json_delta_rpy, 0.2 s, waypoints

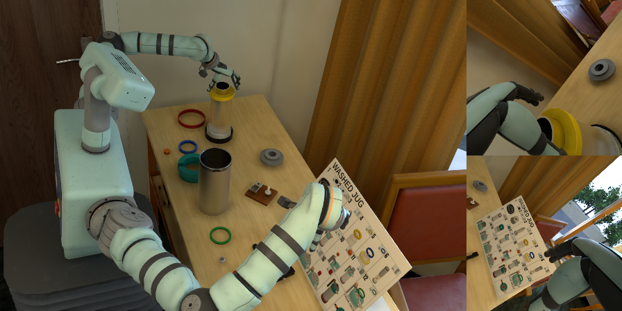R 489 -385 438, 0 0 -100, 88 48 0, 81, tips 13 -10 103, 18 89 104, 3 90 105. L 530 462 244, 1 8 -100, -100 4 -1, 81, tips 13 14 102, 18 -90 104, 4 -92 104. Base. Camera 15 -978 1290, 28 69 -67, 95 -31 7

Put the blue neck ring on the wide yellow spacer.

{"right": {"position": {"x": 0.0, "y": -0.3, "z": -0.1}, "thumb": {"thumb_x": -0.1, "thumb_y": 0.1, "thumb_z": 0.0}, "index": {"index_x": 0.0, "index_y": -0.1, "index_z": 0.0}, "middle": {"middle_x": 0.0, "middle_y": -0.1, "middle_z": 0.0}}, "left": {"position": {"x": -17.3, "y": -35.6, "z": -14.8}, "rotation": {"roll": 0.0, "pitch": 0.1, "yaw": -2.5}, "thumb": {"thumb_x": 0.1, "thumb_y": -5.6, "thumb_z": 2.3}, "index": {"index_x": 0.0, "index_y": 2.5, "index_z": 1.3}, "middle": {"middle_x": 0.0, "middle_y": 2.2, "middle_z": 0.6}}, "base": {"forward": -0.1, "left": 0.0, "turn_left": 0.0}}
